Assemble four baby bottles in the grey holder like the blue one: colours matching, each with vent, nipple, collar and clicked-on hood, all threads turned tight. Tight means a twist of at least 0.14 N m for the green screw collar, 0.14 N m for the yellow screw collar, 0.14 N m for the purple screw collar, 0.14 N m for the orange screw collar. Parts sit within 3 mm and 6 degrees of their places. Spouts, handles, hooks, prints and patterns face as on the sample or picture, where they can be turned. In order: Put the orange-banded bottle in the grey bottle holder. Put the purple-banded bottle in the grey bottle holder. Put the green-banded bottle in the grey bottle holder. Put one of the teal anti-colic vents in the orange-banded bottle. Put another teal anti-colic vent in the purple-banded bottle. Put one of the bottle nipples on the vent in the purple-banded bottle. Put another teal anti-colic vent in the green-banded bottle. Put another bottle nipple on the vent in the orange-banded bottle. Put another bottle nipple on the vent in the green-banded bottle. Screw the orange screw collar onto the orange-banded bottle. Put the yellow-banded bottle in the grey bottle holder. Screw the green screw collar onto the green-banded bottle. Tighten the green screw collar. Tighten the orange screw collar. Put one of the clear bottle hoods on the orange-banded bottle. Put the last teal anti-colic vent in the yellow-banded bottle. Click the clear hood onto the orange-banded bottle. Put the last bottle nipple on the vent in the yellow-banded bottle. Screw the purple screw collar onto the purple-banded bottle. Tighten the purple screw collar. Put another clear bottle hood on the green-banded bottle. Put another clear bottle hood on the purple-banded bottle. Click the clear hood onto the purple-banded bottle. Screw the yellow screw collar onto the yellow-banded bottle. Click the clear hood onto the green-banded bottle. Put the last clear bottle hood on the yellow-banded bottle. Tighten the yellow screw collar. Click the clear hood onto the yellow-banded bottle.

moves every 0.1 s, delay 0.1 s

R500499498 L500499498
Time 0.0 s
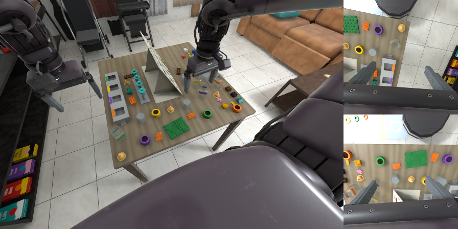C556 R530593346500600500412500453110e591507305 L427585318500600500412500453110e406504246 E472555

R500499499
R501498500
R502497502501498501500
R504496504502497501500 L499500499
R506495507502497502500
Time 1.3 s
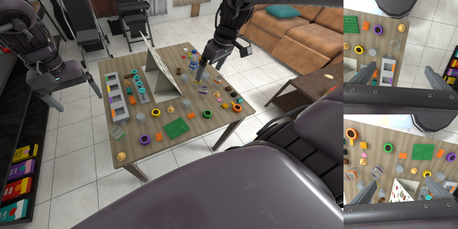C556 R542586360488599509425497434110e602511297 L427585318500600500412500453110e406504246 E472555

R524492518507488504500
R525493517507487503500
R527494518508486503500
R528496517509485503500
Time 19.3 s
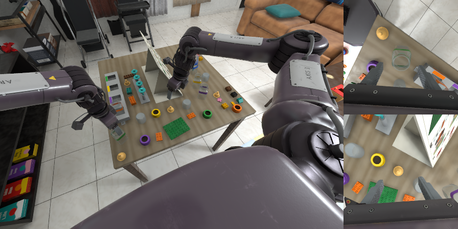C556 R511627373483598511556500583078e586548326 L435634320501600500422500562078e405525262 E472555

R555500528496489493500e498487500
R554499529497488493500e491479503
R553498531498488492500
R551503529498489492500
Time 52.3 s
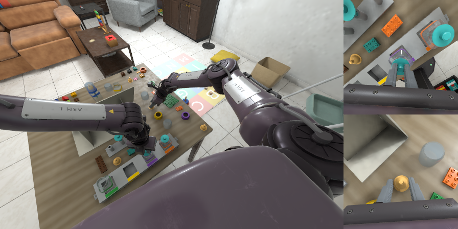C556 R467673388444583508514500599035e546571333 L472653299500600500599500488022e419538274 E472555

hold
hold
hold
hold
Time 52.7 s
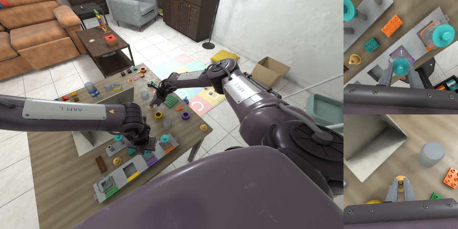C556 R467673388444583508514500599011e546570333 L472653299500600500599500488032e419538274 E472555

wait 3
R501499498 L500498498
hold
R501498499
hold
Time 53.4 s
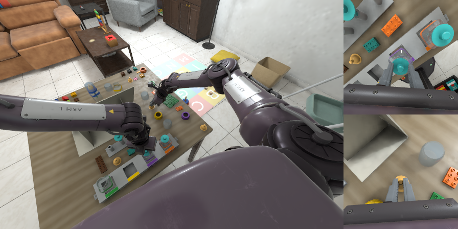C556 R467673387444583508513500599011e547570333 L472652299500600500599500488032e419538274 E472555

hold
R500490498 L500490499501500500504
R500479496 L497480498
R501463491500495500500 L484474495500500500500e486479487
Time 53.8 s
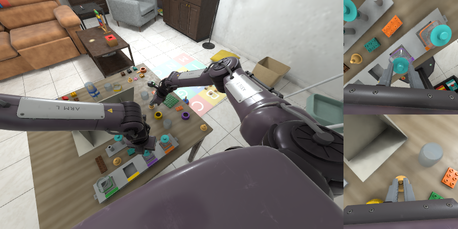C556 R467669387444583508514500599011e549567333 L472648299500600501599500488032e417535272 E472555

R502453481500489500500 L468473492
R503454466500486500500 L452481489
R505463452500485500500 L442492486
R507473443500485500500 L438498486
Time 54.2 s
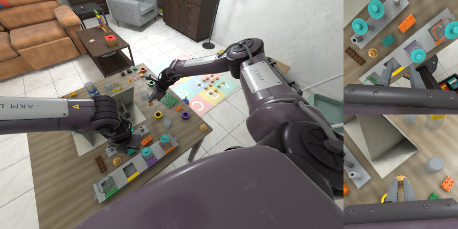C556 R469650374444583497495499600011e561553335 L452640295500600501599500488036e403527260 E472555

R508479440500485500500 L438499487
R509482439499485500500e518483495 L439499486e461513456
R509483439499485500500 L439500486e460524451
R508483438499484500500 L437501486e468526452
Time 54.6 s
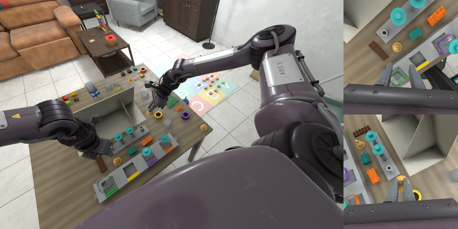C556 R472642348445582485473499596011e571546332 L425640290500600501599500488036e386531240 E472555

R509483438500484499500 L438501486e477520455
R509482438500485500500 L440504486e484517461
R510483438499485500500 L446508488e489517469
R510487441499485500500e506503497 L463513492
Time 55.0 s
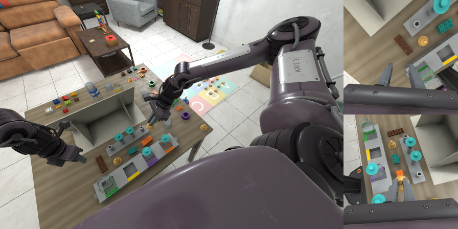C556 R476635322450583473451499587011e578541330 L400642285501600501599500488036e378540222 E472555

R509493446499487500500e503508499 L481515496
R507503463500492500500 L494509499
R504509480500496500500 L500502500
R503508491
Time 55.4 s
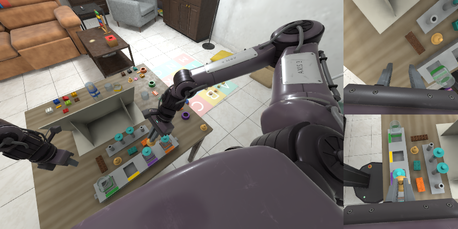C556 R479635305455583467440500580011e579544330 L394647284500600500599500488036e377542221 E472555

hold
R501500499
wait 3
L501499500
R501500500 L502499500
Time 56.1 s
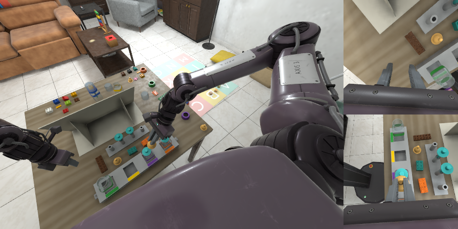C556 R479636304455583466440500580011e578545330 L394647284500600500599500488036e377542221 E472555

hold
hold
hold
R497501497
R493504494
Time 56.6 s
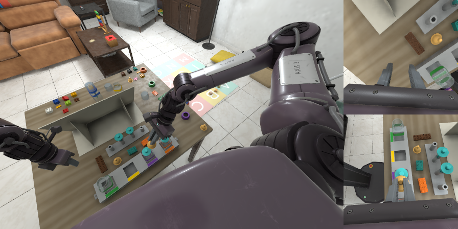C556 R479636304455583466440500580011e578545331 L395647284500600500599500488036e377542221 E472555

R487508490
R484512488
R488515491
R494514495
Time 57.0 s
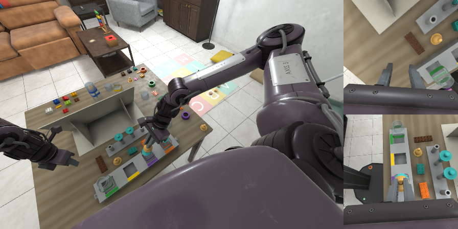C556 R473641300455583466440500580011e570548333 L395647284500600500599500488036e377542221 E472555

R499512498
R502509498500500500519
R502504499
R501501500
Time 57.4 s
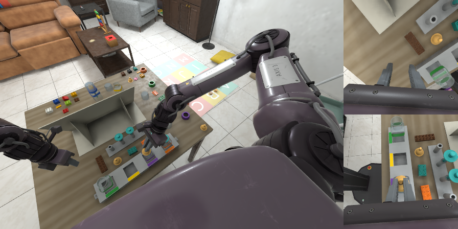C556 R472646299455583466440500580011e568550334 L395647284500600500599500488036e377542221 E472555

hold
hold
hold
hold
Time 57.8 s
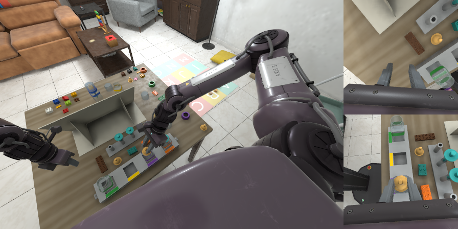C556 R472646300455583466440500580030e568550334 L395647284500600500599500488036e377542221 E472555

hold
R501489499500500500504 L507499505
R503480501501500499500 L515498512
R515479508503500497500 L526497523
R530484516504500495500e521482492 L536497532
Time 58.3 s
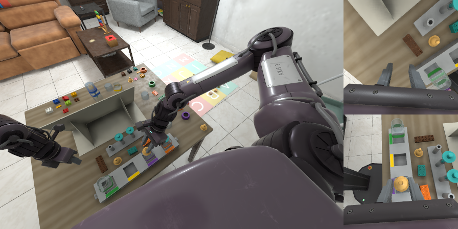C556 R474640300456584467440500580034e572546333 L399646288500600500599500488036e379542228 E472555

R544497525505500493500 L542497538
R553510530506500491500e531502487 L544496540
R556517531507500491500e532509485 L544496540
R557518531507500491500e530510484 L544496539
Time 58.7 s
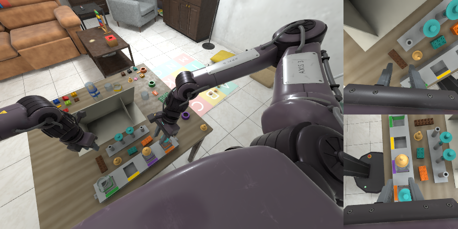C556 R493641312466590474440500580034e586545326 L417645305500600500599500488036e388542248 E472555

R556518531507500490500e526509485 L543497538
R555519531508500490500e523510485 L543498538
R555519531508500490500e520511485 L540503536
R556517532507500490500 L536506533
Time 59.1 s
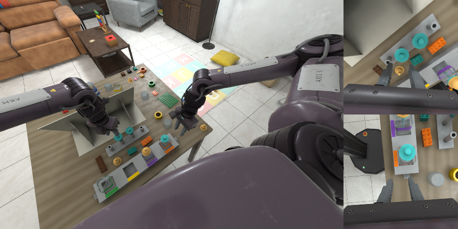C556 R517649326479596485440499580034e598549318 L436644322500600500599500488036e403545266 E472555

R555517531507500490500 L524511521
R554518530507500490500 L511512510
R551521528507500490500 L502508502
R545523526507500491500
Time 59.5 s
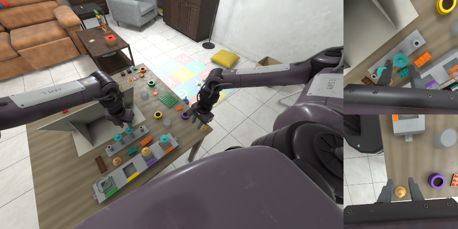C556 R541657340493600494440500580034e603551312 L444649331500600500599500488036e411549271 E472555

R530522518505500494500
R516518508 L499499499
R505510502
R500502500
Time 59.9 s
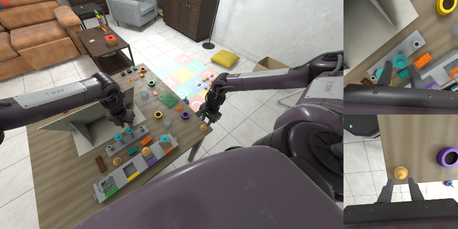C556 R553667346500600500440500580034e603553313 L444650331500600500599500488036e411549271 E472555

hold
hold
hold
hold
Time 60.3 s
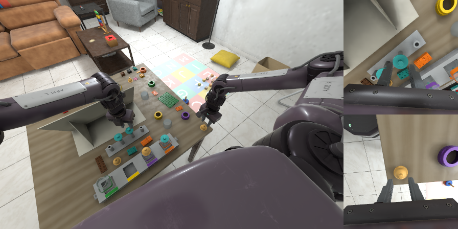C556 R553667347500600500440500580034e603553313 L444650331500600500599500488036e411549271 E472555

R499499498 L499499498
hold
hold
hold
R499503499 L499504498
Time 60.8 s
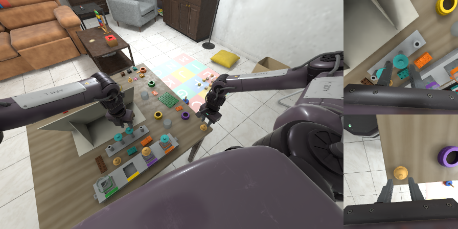C556 R553667346500600500440500580034e603553313 L444649331500600500599500488036e411549271 E472555

R499507498 L499508498
R499512498 L500512498
R499514498 L500515498
R499513498 L500513498
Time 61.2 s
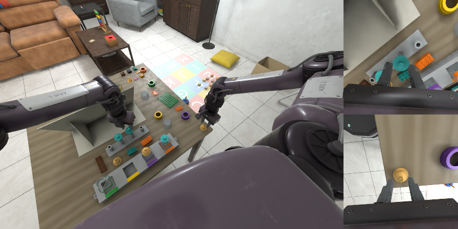C556 R552672346500600500440500580034e601554315 L444655330500600500599500488036e412552272 E472555

R500509499 L500509499500500500500
hold
R500500498
R500499498500500500475 L499499499500500500477
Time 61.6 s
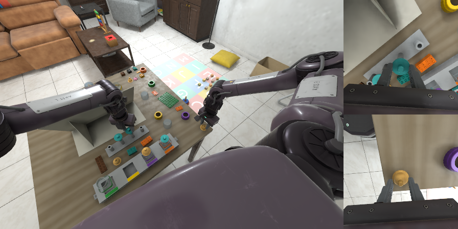C556 R552674346500600500440500580034e600555316 L444657330500600500599500488036e412553272 E472555

hold
hold
hold
hold
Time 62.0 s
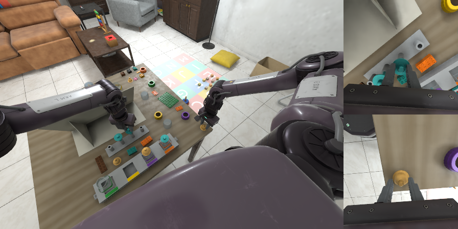C556 R552674346500600500440500580018e600555316 L444657330500600500599500488015e413553272 E472555

L500499498
hold
L500499498500500500497
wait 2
R499490499 L499490499
